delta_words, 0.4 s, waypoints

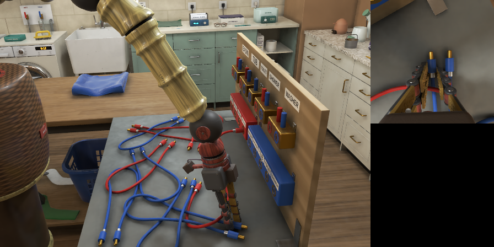R 99 640 716, 22 97 -10, -38 -1 -93, 17. Base. Camera 664, -2 44 90, 100 4 0

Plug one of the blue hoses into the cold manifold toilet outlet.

R up 5 away 1 tipaway 0 close 16
